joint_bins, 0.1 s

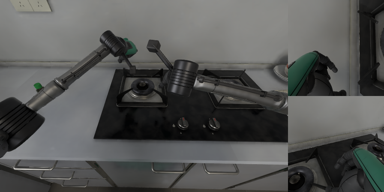R joints 82 42 -75 124 26 -99 126, 545 -87 131, 45 30 -84, 69 -72 12, 28, tips 15 17 124, 15 76 125, 6 44 74, -10 40 66, -21 39 60. L joints 74 22 -55 79 23 -60 -9, 735 94 126, 54 39 -75, -69 71 -12, 28, tips 15 -17 124, 15 -77 125, 7 -43 74, -10 -40 66, -21 -39 59. Torso joints 192. Base. Head 0 35. Camera 170 0 432, 70 0 -71, 0 -100 0

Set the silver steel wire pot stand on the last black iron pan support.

129 125 127 128 128 125 128 74 128 128 128 128 128 128 128 128 128 128 128 128 128 128 128 127 130 129 131 129 128 128 73 128 128 128 128 128 128 128 128 128 128 128 128 128 128 128 128 126 132 132 128 128
